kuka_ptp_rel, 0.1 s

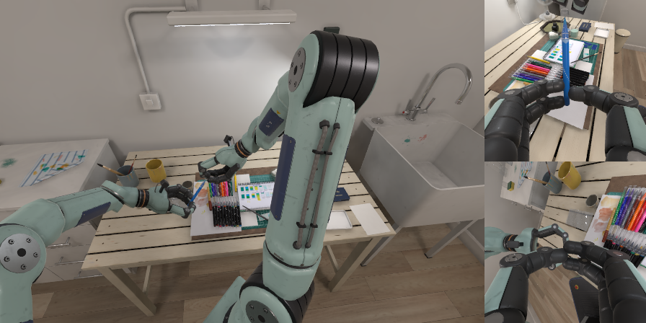R joints -2 5 -49 126 39 52 17, 468 -421 255, 56 41 -72, -31 -70 -64, 0, tips 0 -7 158, 15 6 160, -15 6 160. L joints -32 71 -1 72 35 60 -40, 500 -358 147, -35 -74 -57, -92 38 6, 4, tips 0 16 159, 15 -10 160, -15 -11 159. Torso joints 495. Camera 23 -66 838, 46 -58 -67, -78 -62 0

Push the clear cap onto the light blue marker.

R: PTP_REL {A1 -0.23, A2 1.01, A3 -0.03, A4 -1.52, A5 -2.55, A6 1.71, A7 1.72}
R: GRIP(13.2)
R: SET_thumb({thumb_x 0.0, thumb_y -7.1, thumb_z 0.0})
R: SET_index({index_x 0.0, index_y 4.2, index_z -1.0})
R: SET_middle({middle_x 0.0, middle_y 7.1, middle_z 0.0})
L: PTP_REL {A1 -1.36, A2 -1.58, A3 -1.05, A4 3.32, A5 2.91, A6 -1.22, A7 5.76}
L: GRIP(0.0)
